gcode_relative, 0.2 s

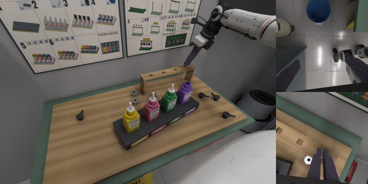R 537 -618 154, 30 5 -95, 16 -99 0, 7. L 250 359 98, 0 0 -100, 0 -100 0, 128. Base. Head -32 42. Camera 141 -45 507, 63 -39 -67, -53 -85 0

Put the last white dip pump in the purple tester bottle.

T1 G91 G1 X0.3 Y0.5 Z28.0 A0.0 B0.0 C0.0 S0.4
